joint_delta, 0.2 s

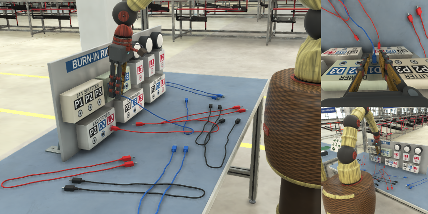R joints 4 30 24 79 -5 38 22, 730 -66 172, 16 -7 -98, 38 93 0, 30. Torso joints 274. Camera 572 1162 558, 1 -94 -35, -100 1 -4

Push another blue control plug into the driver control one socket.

R500490501509500500500500
